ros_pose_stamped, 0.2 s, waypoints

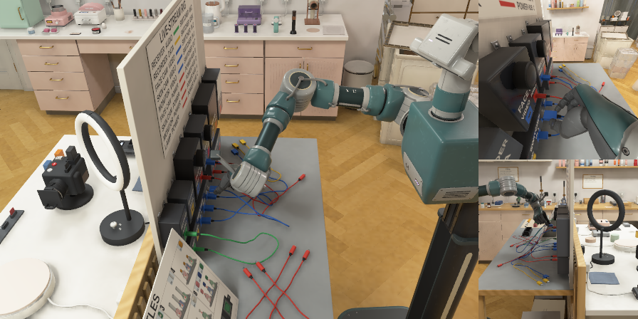R 633 -73 179, 57 -23 -79, -37 -93 1, 7, tips 17 31 124, 15 62 125, 6 45 62, -10 43 56, -22 42 51. Base. Camera 576 896 972, 0 -81 -58, -100 3 -3
pose: {position: {x: 0.6334, y: -0.0728, z: 0.1787}, orientation: {x: 0.930, y: -0.175, z: 0.318, w: 0.063}}
gripper: {position: 0.0074}
thumb: {thumb_x: 0.0165, thumb_y: 0.0313, thumb_z: 0.1243}
index: {index_x: 0.0152, index_y: 0.0625, index_z: 0.1254}
middle: {middle_x: 0.0064, middle_y: 0.0450, middle_z: 0.0622}
ring: {ring_x: -0.0104, ring_y: 0.0428, ring_z: 0.0557}
little: {little_x: -0.0218, little_y: 0.0417, little_z: 0.0511}
base: {forward: 0.0000, left: 0.0000, turn_left: 0.000}

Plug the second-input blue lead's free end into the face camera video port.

pose: {position: {x: 0.6337, y: -0.0723, z: 0.1793}, orientation: {x: 0.930, y: -0.176, z: 0.318, w: 0.063}}
gripper: {position: 0.0000}
thumb: {thumb_x: 0.0166, thumb_y: 0.0409, thumb_z: 0.1214}
index: {index_x: 0.0172, index_y: 0.0525, index_z: 0.1224}
middle: {middle_x: 0.0064, middle_y: 0.0450, middle_z: 0.0621}
ring: {ring_x: -0.0107, ring_y: 0.0432, ring_z: 0.0553}
little: {little_x: -0.0211, little_y: 0.0414, little_z: 0.0518}
base: {forward: 0.0000, left: -0.0001, turn_left: 0.000}
